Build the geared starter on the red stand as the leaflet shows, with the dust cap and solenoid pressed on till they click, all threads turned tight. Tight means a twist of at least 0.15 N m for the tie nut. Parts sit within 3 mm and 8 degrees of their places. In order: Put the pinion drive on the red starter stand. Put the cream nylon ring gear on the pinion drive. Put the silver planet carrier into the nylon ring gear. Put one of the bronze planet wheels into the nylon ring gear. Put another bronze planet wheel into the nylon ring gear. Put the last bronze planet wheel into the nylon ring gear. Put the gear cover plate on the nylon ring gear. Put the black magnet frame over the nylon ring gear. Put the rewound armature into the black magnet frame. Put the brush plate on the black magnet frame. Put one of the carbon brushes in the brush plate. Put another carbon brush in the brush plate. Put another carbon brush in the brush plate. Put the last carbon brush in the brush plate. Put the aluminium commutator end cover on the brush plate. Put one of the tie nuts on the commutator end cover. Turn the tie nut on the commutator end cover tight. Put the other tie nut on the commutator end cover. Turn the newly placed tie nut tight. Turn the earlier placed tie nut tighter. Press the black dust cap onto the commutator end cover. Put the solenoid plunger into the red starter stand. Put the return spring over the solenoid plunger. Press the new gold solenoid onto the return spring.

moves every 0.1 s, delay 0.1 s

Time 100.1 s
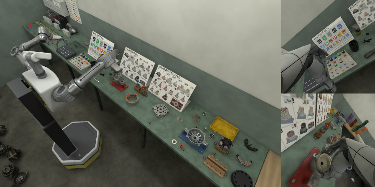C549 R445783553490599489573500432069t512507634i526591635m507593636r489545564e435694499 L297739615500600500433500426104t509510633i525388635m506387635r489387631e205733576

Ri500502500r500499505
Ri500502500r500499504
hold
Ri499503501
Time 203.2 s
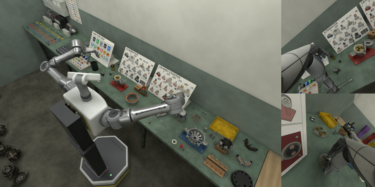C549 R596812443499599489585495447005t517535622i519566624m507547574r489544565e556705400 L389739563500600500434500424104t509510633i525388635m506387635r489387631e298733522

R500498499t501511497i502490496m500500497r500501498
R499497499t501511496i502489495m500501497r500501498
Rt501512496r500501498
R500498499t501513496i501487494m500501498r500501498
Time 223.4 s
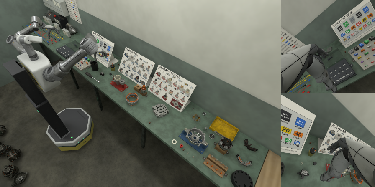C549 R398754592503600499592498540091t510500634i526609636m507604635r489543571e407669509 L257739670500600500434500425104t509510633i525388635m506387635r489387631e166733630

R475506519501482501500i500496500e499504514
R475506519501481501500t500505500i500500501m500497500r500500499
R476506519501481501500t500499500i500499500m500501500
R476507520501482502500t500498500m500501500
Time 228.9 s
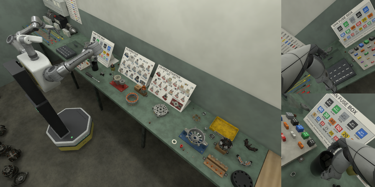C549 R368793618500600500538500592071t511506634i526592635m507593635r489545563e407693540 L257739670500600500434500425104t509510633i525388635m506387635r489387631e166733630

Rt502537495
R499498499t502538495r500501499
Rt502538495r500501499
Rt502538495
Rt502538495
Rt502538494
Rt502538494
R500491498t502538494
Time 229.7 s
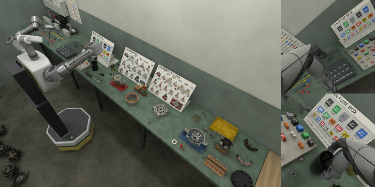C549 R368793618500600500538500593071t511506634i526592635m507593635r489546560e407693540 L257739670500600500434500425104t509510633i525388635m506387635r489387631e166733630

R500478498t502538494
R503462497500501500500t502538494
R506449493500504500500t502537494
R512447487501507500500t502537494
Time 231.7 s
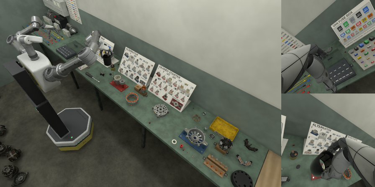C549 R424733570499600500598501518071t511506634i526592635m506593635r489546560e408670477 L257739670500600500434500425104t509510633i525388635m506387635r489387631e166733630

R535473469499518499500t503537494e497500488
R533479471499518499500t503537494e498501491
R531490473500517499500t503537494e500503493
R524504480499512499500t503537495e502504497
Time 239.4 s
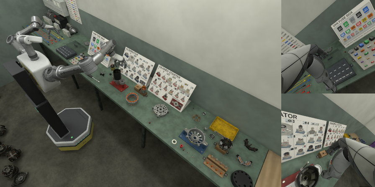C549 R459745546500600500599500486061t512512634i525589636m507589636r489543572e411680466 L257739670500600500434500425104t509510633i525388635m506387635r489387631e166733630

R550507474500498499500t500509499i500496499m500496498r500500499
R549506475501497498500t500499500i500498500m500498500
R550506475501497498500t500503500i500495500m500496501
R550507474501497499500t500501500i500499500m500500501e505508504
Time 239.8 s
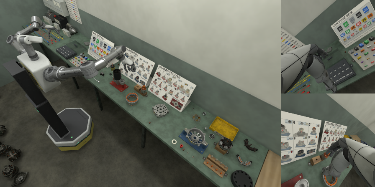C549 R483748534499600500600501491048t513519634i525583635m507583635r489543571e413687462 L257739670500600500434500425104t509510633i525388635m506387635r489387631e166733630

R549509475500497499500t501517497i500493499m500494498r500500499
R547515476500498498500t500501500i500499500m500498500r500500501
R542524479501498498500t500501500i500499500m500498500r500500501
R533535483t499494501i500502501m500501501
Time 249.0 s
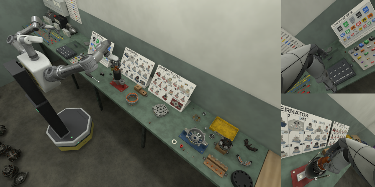C549 R444750552501600500600499491019t516533634i526567636m505569635r489547560e411678470 L257739670500600500434500425104t509510633i525388635m506387635r489387631e166733630

R498501499t502534486
R499501499t502534486
R499501499500500499500t502534486
R499501499t502534486
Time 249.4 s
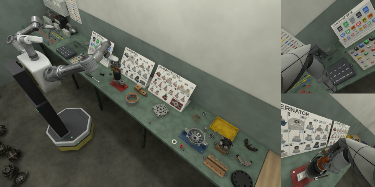C549 R444752552502600499600498491019t516533634i526567636m505569635r489547560e411679470 L257739670500600500434500425104t509510633i525388635m506387635r489387631e166733630

R499502499t502534486
R499502499t502534486
R499501499t502534486
R499501499t502534486
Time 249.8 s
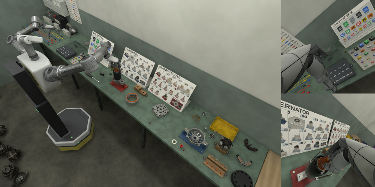C549 R444754552502600499600498491019t516533634i526567636m505569635r489547560e412679471 L257739670500600500434500425104t509510633i525388635m506387635r489387631e166733630

R498501499t502534486
R498501499t501534486
R499501499t501534486i496480492
R499502498t501534486
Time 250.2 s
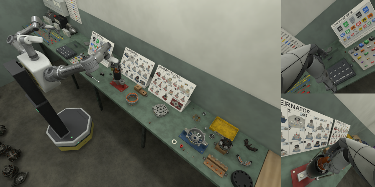C549 R444756552502600499600498491019t516533634i526567636m505569635r489547560e412680471 L257739670500600500434500425104t509510633i525388635m506387635r489387631e166733630

R499502498t501534486
R499501499t501534486
R499501499t501534486
R499502499t501534486
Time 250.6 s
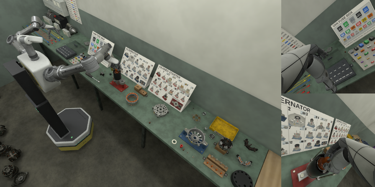C549 R444759552502600499600498491019t516533634i524568636m505568635r489547560e413681472 L257739670500600500434500425104t509510633i525388635m506387635r489387631e166733630

R499502499t501534486
R499501499t500534486
R499500498t500534486
Rt500534486
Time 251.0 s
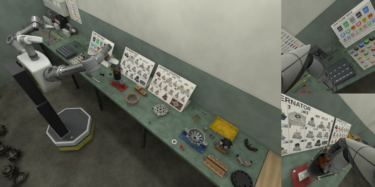C549 R444760552502600500600498491019t516533634i524568636m505568635r489547560e413681472 L257739670500600500434500425104t509510633i525388635m506387635r489387631e166733630

R499499499t500534486
Rt500534486
Rt500534486
R500497499t500534486
Rt499534486
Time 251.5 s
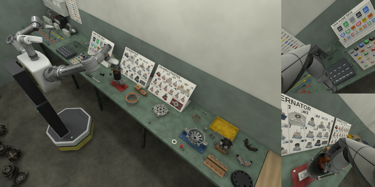C549 R444760552502600499600498491019t516533634i524567636m505568635r489547560e413681472 L257739670500600500434500425104t509510633i525388635m506387635r489387631e166733630

Rt499534486
Rt499534486
R499496499t499534486
Rt499534486
Rt499534486
Rt498534486
Rt498534486
R499499499t498518495i499489497m501491497
Rt500501500i500499500m500499500
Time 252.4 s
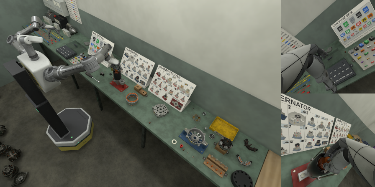C549 R444760553502600499600498491019t516532634i524567636m505568635r489547560e413681472 L257739670500600500434500425104t509510633i525388635m506387635r489387631e166733630

Rt500499500i500501500m500501500
hold
Rt500500499i499501499m500501499
Ri499501500
Rt500498500i500504500m500503500
Rt500498500i500504500m500503500
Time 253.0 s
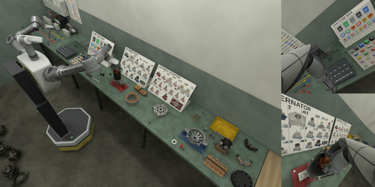C549 R444760553502600499600498491025t515529634i524570636m505571635r489547560e413681473 L257739670500600500434500425104t509510633i525388635m506387635r489387631e166733630

Ri500502500
Ri501500500m501500500r500498504
Rt500501500m501499500r500499505
Rr500499506
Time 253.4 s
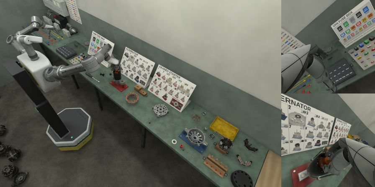C549 R444760553502600499600498491030t515528634i524573636m505573635r489546561e413681472 L257739670500600500434500425104t509510633i525388635m506387635r489387631e166733630

Rm501499500r500499506
Rr500499505
Rr500498504
R500500498r500499502
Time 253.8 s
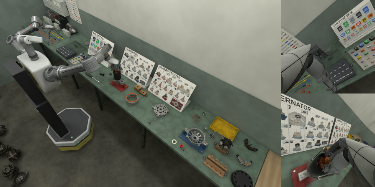C549 R444760553502600499600498491028t515529634i525573636m507572635r489545569e413681473 L257739670500600500434500425104t509510633i525388635m506387635r489387631e166733630

hold
hold
hold
hold
R500488499
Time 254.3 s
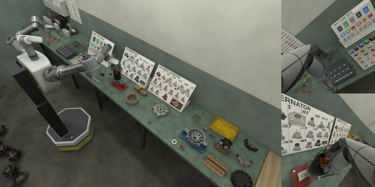C549 R444760552502600499600498491028t515529634i525573636m507572635r489543571e413681472 L257739670500600500434500425104t509510633i525388635m506387635r489387631e166733630

R500476498
R499472498
R499475499
R500484499
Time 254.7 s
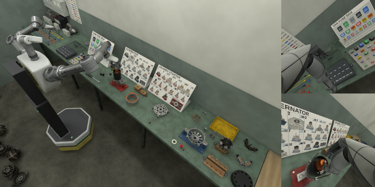C549 R444750552502600500600498491028t515529634i525573636m507572635r489543571e411679470 L257739670500600500434500425104t509510633i525388635m506387635r489387631e166733630

hold
hold
hold
hold
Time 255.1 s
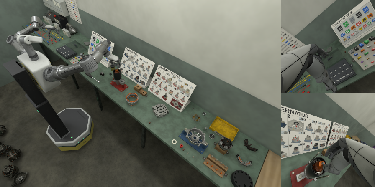C549 R444749552502600499600498491028t515529634i525573636m507572635r489544571e411679469 L257739670500600500434500425104t509510633i525388635m506387635r489387631e166733630

Rt499496501i500505501m500496498
Rt497485502i498518502m499483485
Rt495472501i496531501m499478467
Rt495468498i493531498m499482456
Rt497477497i494520496m501493464
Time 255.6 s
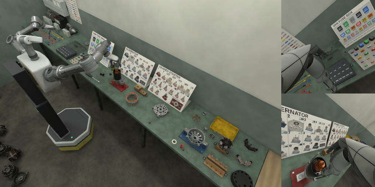C549 R444749552502600499600498491052t511507636i522599638m505551609r489544571e411679469 L257739670500600500434500425104t509510633i525388635m506387635r489387631e166733630

Rt498488497i495508497m501498483
Rm501499494
Rm500500497
R500497499
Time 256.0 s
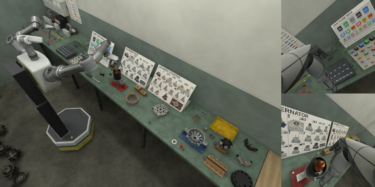C549 R444749552502600499600498491072t509490633i516609635m507546582r489544571e411679469 L257739670500600500434500425104t509510633i525388635m506387635r489387631e166733630

R501487500i500503499
R505477502t501505501i500499500
R516478510500501500500t501508501i500496500
R527487518500501501500t502510501i500494500e502494525
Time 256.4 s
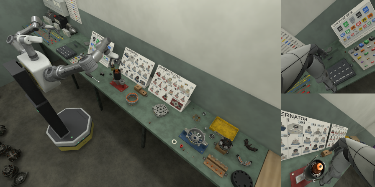C549 R446742553502600500600498491068t509493633i516606636m506547580r489543571e411678469 L257739670500600500434500425104t509510633i525388635m506387635r489387631e166733630

R535499524500502501500i500494499
R539507526t501504500i500498498
R539511526501502500500t501504500i500498498
R538511525t500506500i500503500
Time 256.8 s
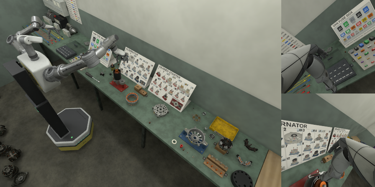C549 R462743564500600499599500489055t511502634i516598636m506547580r489544571e413678482 L257739670500600500434500425104t509510633i525388635m506387635r489387631e166733630

R535510523501502499500t501518500i501488501m500500497r500500498
R530509520501502499500t499500500i500501500m501500500r500500501
R524507516t500509500i501489500m500500499r500500499
R518506511501501499500t499492500i500505499m500500502r500500501
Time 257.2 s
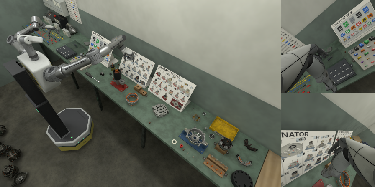C549 R476747574499600499599501486044t512510634i517594636m507547579r489543571e416683497 L257739670500600500434500425104t509510633i525388635m506387635r489387631e166733630

R510503505t499494499
Ri499507499
R499499499
Rt500499500
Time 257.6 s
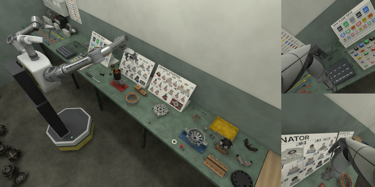C549 R480748577499600500599501485052t511505634i516597636m507547580r489543571e417685502 L257739670500600500434500425104t509510633i525388635m506387635r489387631e166733630

hold
B500497500
B500492500
B501486500
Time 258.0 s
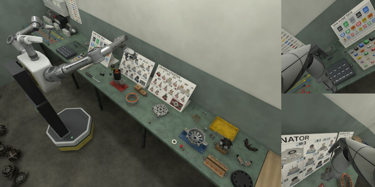C549 R480748577500600500599500485052t511504634i516598635m507547580r489543571e417685502 L257739670500600500434500425104t509510633i525388635m506387635r489387631e166733630

B501480500
B501475500
B501469500
B501464499
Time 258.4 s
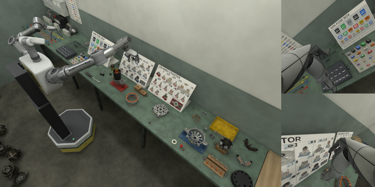C549 R488748570500600500599500485052t511504634i516598635m507547580r489543571e424685497 L265739664500600500434500425104t509510633i525388635m506387635r489387631e173733625

B501459499
B502454500
B502450500
B502446500
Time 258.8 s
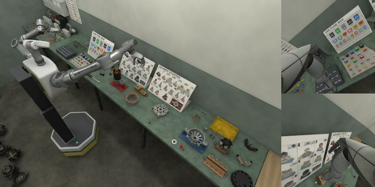C549 R505748556500600500599500485052t511504634i516598635m507547580r489543571e442685481 L282739650500600500434500425104t509510633i525388635m506387635r489387631e191733610

B502442500
B502439499
B503435499
B503433500
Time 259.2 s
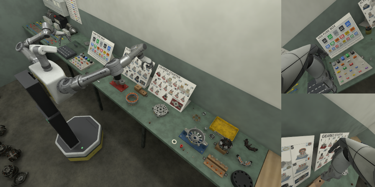C549 R523748541500600500599500485052t511504634i516598635m507547580r489543571e457685469 L300739635500600500434500425104t509510633i525388635m506387635r489387631e206733597

B503431500
B502430499
B502429499
B503427500
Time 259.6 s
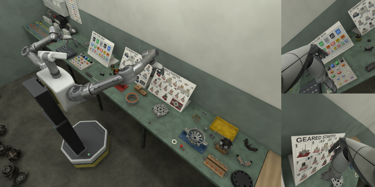C549 R547748521499600500599501485052t511504634i516598635m507547580r489543571e480685449 L324739616500600500433500425104t509510633i525388635m506387635r489387631e230733578

B503427500
B503428499
B503428499
B502429500
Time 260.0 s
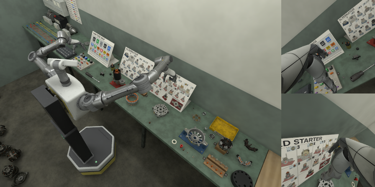C549 R572748500499600500599501485052t511504634i516598635m507547580r489543571e505685429 L349739595500600500433500425104t509510633i525388635m506387635r489387631e255733558

B502431500
B503432499
B503435499
B502438500
